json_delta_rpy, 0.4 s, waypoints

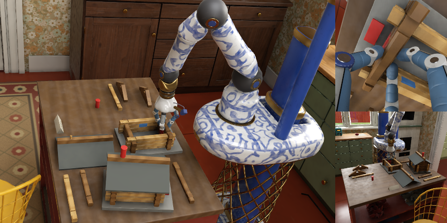R 302 -108 87, -9 1 -100, 100 1 -9, 19, tips 0 -20 147, 12 10 145, -14 10 145. Base. Camera 878 1086 1077, -36 -74 -57, -93 32 17

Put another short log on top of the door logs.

{"arm": {"position": {"x": 0.0, "y": 0.2, "z": -1.8}, "grip": 0.15, "thumb": {"thumb_x": 0.0, "thumb_y": -1.3, "thumb_z": 0.0}, "index": {"index_x": 1.0, "index_y": 0.6, "index_z": 0.0}, "middle": {"middle_x": -0.9, "middle_y": 0.5, "middle_z": -0.2}}, "base": {"forward": -0.1, "left": 0.0, "turn_left": 0.0}}
